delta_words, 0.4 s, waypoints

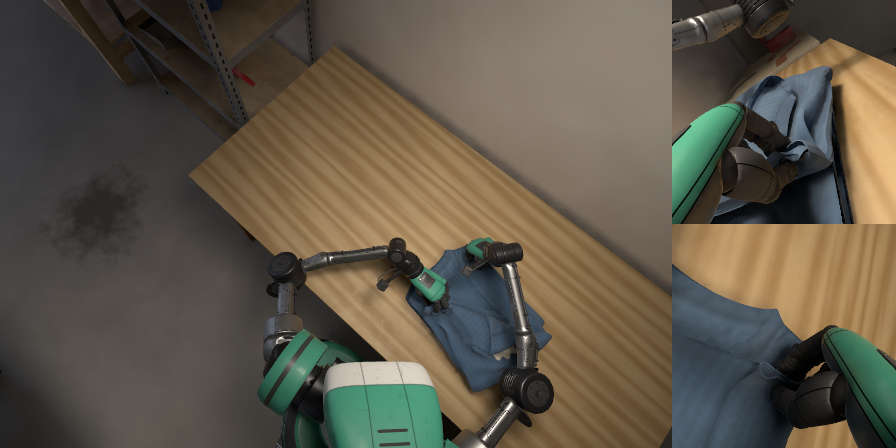R 437 1209 259, 27 91 -33, -36 41 84, 0, tips 17 45 121, 22 61 126, 5 59 125, -13 56 122, -28 56 109. L 290 1208 137, 27 90 -34, -71 42 56, 1, tips 17 -44 122, 22 -60 126, 5 -60 126, -13 -54 122, -28 -54 109. Base. Camera 2077, 0 95 31, 100 0 0

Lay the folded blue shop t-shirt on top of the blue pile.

R left 5 down 11 away 4 tipaway 0 close 1t504534478i497474488m500488494r500499499 L left 4 down 12 away 4 tipaway 0 close 1t504463476i497527487m500514493r500501499l500500500 B500500500
